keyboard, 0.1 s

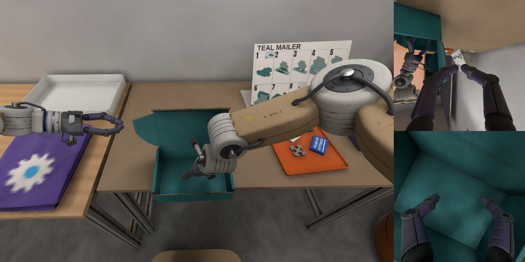R 6 568 306, -18 91 37, 89 -1 46, 80, tips 0 -48 146, 0 48 147. L -247 430 391, 83 44 34, -42 8 91, 3, tips 0 11 145, 0 -9 146. Base. Head -1 49. Camera 600, 0 76 65, 100 0 0

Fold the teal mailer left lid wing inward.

R> f5 z2 L> d1 w4 x3 thumb 0 -5 -3 index 0 10 -5
